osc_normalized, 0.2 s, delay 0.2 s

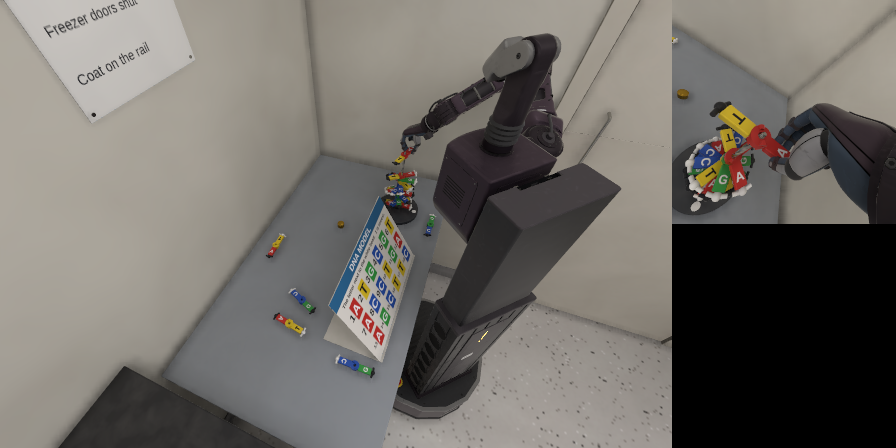R 442 -67 1053, 0 0 -100, 90 44 0, 14, tips 13 25 104, 19 52 105, 4 52 105, -9 36 47, -18 35 43. Base. Camera -345 513 1752, 62 -22 -76, -38 -92 -5

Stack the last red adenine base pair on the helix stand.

[-0.002, 0.000, -0.046, 0.000, 0.000, 0.000, 1.00, 0.000, 0.000, 0.000, 0.000, 0.000, 0.000, 0.000, 0.000, 0.000, 0.000, 0.000, 0.000, 0.000, 0.000, 0.000, 0.000, 0.000, 0.000]
